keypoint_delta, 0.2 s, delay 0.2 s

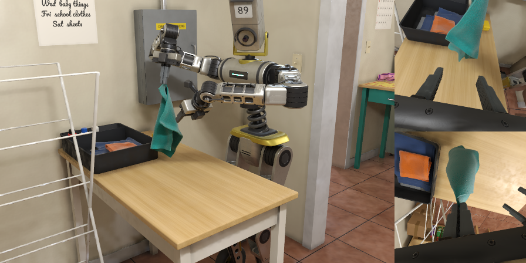R -146 239 1587, -16 97 -18, 91 8 -40, 2. L -49 363 1435, -42 62 66, 84 0 54, 60. Base. Camera 631, 0 28 96, 100 1 0

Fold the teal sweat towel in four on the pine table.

R500500500504500498496499502 L500500500 B500500500
